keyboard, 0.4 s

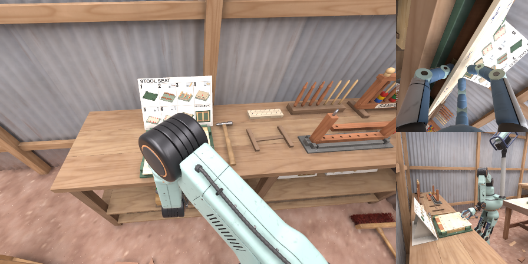R -98 724 430, -6 46 89, -3 -89 46, 26, tips 0 -24 146, 17 10 145, -17 10 146. Base. Head -5 48. Camera 1563, 0 74 67, 100 0 0

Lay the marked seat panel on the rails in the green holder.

> d1 s3 z8 thumb 0 1 0
